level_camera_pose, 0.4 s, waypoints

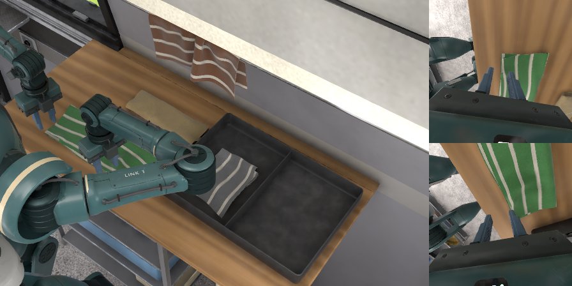R -276 1215 911, -3 100 -2, 75 3 66, 37. L -464 1220 1070, -2 100 -2, 74 3 67, 31. Base. Camera 1290, 0 78 63, 100 0 0
R431804478497600498575503566037 L384805517498600498574503567031 B500500500

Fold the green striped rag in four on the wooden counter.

R419802488498600500597502522037 L388803527499600500596501529031
